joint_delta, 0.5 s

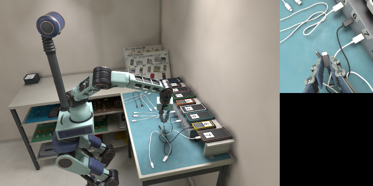R joints 61 51 59 90 -29 60 -72, 552 -140 91, 9 28 -96, 95 -31 0, 16. Torso joints 291. Base. Camera 191 -1113 871, 18 85 -49, 97 -23 -4

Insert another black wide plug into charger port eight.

R444421391520549368865484 B500500500
